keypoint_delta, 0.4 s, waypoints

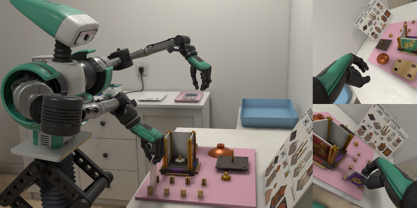R -31 470 1155, 1 100 0, 97 -1 -23, 0, tips 15 40 124, 23 54 125, 6 53 125, -10 40 63, -21 39 57. L 176 318 1587, 0 100 1, -72 -1 69, 17, tips 15 -31 125, 23 -62 125, 7 -63 126, -10 -40 66, -21 -39 60. Base. Camera 585, -1 24 97, 100 4 0

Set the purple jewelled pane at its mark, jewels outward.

R500451500t501507498i499495499m500495498r500500496l500501496 L500500500503500497497500503t500500500m500500500r500500499l500500500 B500500500
